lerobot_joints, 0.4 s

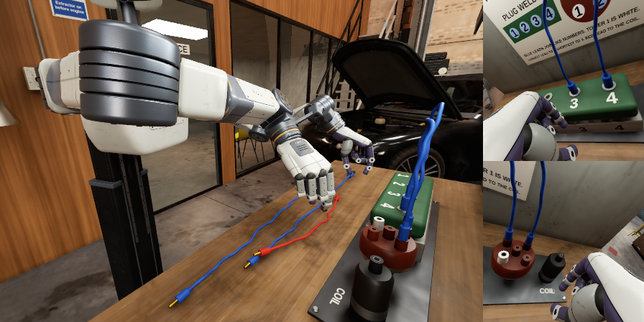R joints 91 28 -100 106 50 -98 130, 577 -116 976, 16 6 -98, 67 -74 6, 10, tips 15 29 125, 15 65 126, 7 43 75, -10 40 66, -21 39 59. L joints 52 30 -45 91 32 -74 48, 680 157 962, 11 -17 -98, -99 -9 -9, 16, tips 15 -25 125, 15 -68 126, 7 -43 74, -10 -40 66, -21 -39 59. Torso joints 715. Base. Camera 582 -568 1202, -34 89 -30, 94 35 -3
{"right_j1.pos": 90.5, "right_j2.pos": 27.6, "right_j3.pos": -100.4, "right_j4.pos": 105.5, "right_j5.pos": 50.1, "right_j6.pos": -98.4, "right_j7.pos": 129.7, "right_grip.pos": 10, "right_thumb_x.pos": 15.2, "right_thumb_y.pos": 29.3, "right_thumb_z.pos": 124.5, "right_index_x.pos": 15.3, "right_index_y.pos": 64.9, "right_index_z.pos": 125.5, "right_middle_x.pos": 6.5, "right_middle_y.pos": 43.4, "right_middle_z.pos": 74.6, "right_ring_x.pos": -9.7, "right_ring_y.pos": 40.1, "right_ring_z.pos": 65.6, "right_little_x.pos": -20.7, "right_little_y.pos": 38.8, "right_little_z.pos": 59.4, "left_j1.pos": 51.8, "left_j2.pos": 30.0, "left_j3.pos": -44.8, "left_j4.pos": 90.8, "left_j5.pos": 31.8, "left_j6.pos": -73.8, "left_j7.pos": 48.4, "left_grip.pos": 16, "left_thumb_x.pos": 15.3, "left_thumb_y.pos": -25.2, "left_thumb_z.pos": 124.7, "left_index_x.pos": 15.5, "left_index_y.pos": -68.4, "left_index_z.pos": 125.5, "left_middle_x.pos": 6.7, "left_middle_y.pos": -43.4, "left_middle_z.pos": 74.0, "left_ring_x.pos": -9.6, "left_ring_y.pos": -39.9, "left_ring_z.pos": 66.1, "left_little_x.pos": -21.2, "left_little_y.pos": -38.7, "left_little_z.pos": 59.2, "t1.pos": 715.3, "forward.pos": 0.0, "left.pos": 0.0, "turn_left.pos": 0.0}

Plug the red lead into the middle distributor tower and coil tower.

{"right_j1.pos": 90.8, "right_j2.pos": 20.2, "right_j3.pos": -105.6, "right_j4.pos": 101.2, "right_j5.pos": 58.5, "right_j6.pos": -104.9, "right_j7.pos": 122.6, "right_grip.pos": 11, "right_thumb_x.pos": 15.3, "right_thumb_y.pos": 29.0, "right_thumb_z.pos": 124.6, "right_index_x.pos": 15.1, "right_index_y.pos": 65.1, "right_index_z.pos": 125.5, "right_middle_x.pos": 6.5, "right_middle_y.pos": 43.4, "right_middle_z.pos": 74.7, "right_ring_x.pos": -9.8, "right_ring_y.pos": 40.1, "right_ring_z.pos": 65.6, "right_little_x.pos": -20.4, "right_little_y.pos": 38.8, "right_little_z.pos": 59.6, "left_j1.pos": 52.7, "left_j2.pos": 32.5, "left_j3.pos": -51.9, "left_j4.pos": 92.8, "left_j5.pos": 25.2, "left_j6.pos": -78.5, "left_j7.pos": 42.0, "left_grip.pos": 16, "left_thumb_x.pos": 15.8, "left_thumb_y.pos": -25.4, "left_thumb_z.pos": 123.9, "left_index_x.pos": 15.3, "left_index_y.pos": -67.9, "left_index_z.pos": 125.5, "left_middle_x.pos": 6.6, "left_middle_y.pos": -43.7, "left_middle_z.pos": 73.5, "left_ring_x.pos": -9.6, "left_ring_y.pos": -39.9, "left_ring_z.pos": 66.1, "left_little_x.pos": -21.0, "left_little_y.pos": -38.6, "left_little_z.pos": 59.2, "t1.pos": 717.1, "forward.pos": 0.0, "left.pos": 0.0, "turn_left.pos": 0.0}
